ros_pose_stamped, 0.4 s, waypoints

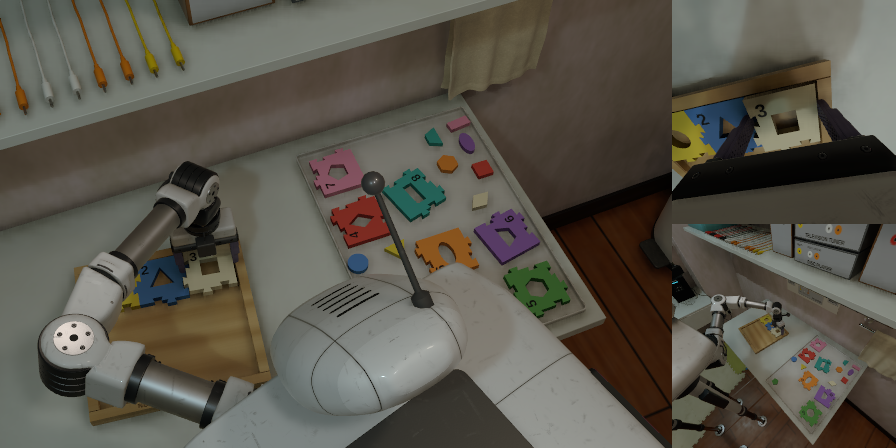R 706 -76 37, -1 2 -100, -39 -92 -2, 87. Base. Camera -118 264 1426, 45 -34 -83, -60 -80 1
pose: {position: {x: 0.7061, y: -0.0763, z: 0.0368}, orientation: {x: -0.980, y: 0.200, z: 0.006, w: 0.010}}
gripper: {position: 0.0868}
base: {forward: 0.0000, left: 0.0000, turn_left: 0.000}

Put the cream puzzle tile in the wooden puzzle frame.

pose: {position: {x: 0.7061, y: -0.0763, z: 0.0368}, orientation: {x: -0.980, y: 0.201, z: 0.006, w: 0.010}}
gripper: {position: 0.0958}
base: {forward: -0.0001, left: 0.0000, turn_left: 0.000}
